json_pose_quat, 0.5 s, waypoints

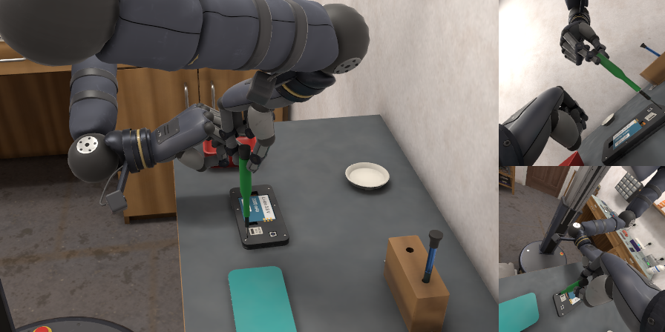R 452 -161 1026, -4 2 -100, -81 58 4, 2, tips 16 35 124, 16 59 126, 6 45 62, -10 43 56, -21 39 53. L 441 -47 962, 83 27 -49, -51 2 -86, 0, tips 21 -44 81, 17 -48 124, 6 -44 74, -10 -40 66, -23 -38 60. Base. Camera 509 -868 1489, -6 83 -56, 100 7 -1
{"right": {"position": [0.452, -0.161, 1.026], "rotation": [0.012, 0.458, -0.889, -0.017], "gripper": 0.002, "thumb": [0.016, 0.035, 0.124], "index": [0.016, 0.059, 0.126], "middle": [0.006, 0.045, 0.062], "ring": [-0.010, 0.043, 0.056], "little": [-0.021, 0.039, 0.053]}, "left": {"position": [0.441, -0.047, 0.962], "rotation": [0.434, -0.652, 0.565, -0.260], "gripper": 0.000, "thumb": [0.021, -0.044, 0.081], "index": [0.017, -0.048, 0.124], "middle": [0.006, -0.044, 0.074], "ring": [-0.010, -0.040, 0.066], "little": [-0.023, -0.038, 0.060]}, "base": [0.000, 0.000, 0.000]}

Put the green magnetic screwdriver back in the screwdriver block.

{"right": {"position": [0.452, -0.160, 1.026], "rotation": [0.015, 0.526, -0.850, -0.022], "gripper": 0.000, "thumb": [0.019, 0.057, 0.115], "index": [0.020, 0.036, 0.116], "ring": [-0.011, 0.043, 0.056], "little": [-0.021, 0.039, 0.054]}, "left": {"position": [0.441, -0.048, 0.961], "index": [0.017, -0.048, 0.125], "middle": [0.006, -0.044, 0.075]}}
